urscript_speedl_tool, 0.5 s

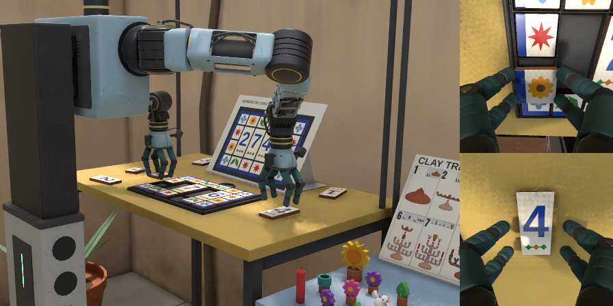R 135 394 1468, 0 100 0, 66 0 -75, 61, tips 19 -39 131, 19 39 131, -19 39 131, -19 -38 131. L -216 394 1754, 1 100 0, 68 0 -73, 45, tips 19 30 130, 19 -31 131, -19 -30 131, -19 31 131. Base. Camera 442, 0 19 98, 100 -1 0

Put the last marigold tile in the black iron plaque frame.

speedl(in_tool([0.000, -0.001, 0.001, 0.00, 0.00, 0.00]), a=5) # right
rq_move(115) # right
set_thumb([0.000, 0.000, 0.000]) # right
set_index([0.000, 0.000, 0.000]) # right
set_middle([0.000, 0.000, 0.000]) # right
set_ring([0.000, 0.000, 0.000]) # right
speedl(in_tool([0.001, -0.003, 0.047, 0.01, -0.01, 0.04]), a=5) # left
rq_move(187) # left
set_thumb([0.000, 0.010, 0.004]) # left
set_index([0.000, -0.016, 0.005]) # left
set_middle([0.000, -0.014, 0.005]) # left
set_ring([0.000, 0.015, 0.005]) # left
set_base([0.000, 0.000, 0.000])
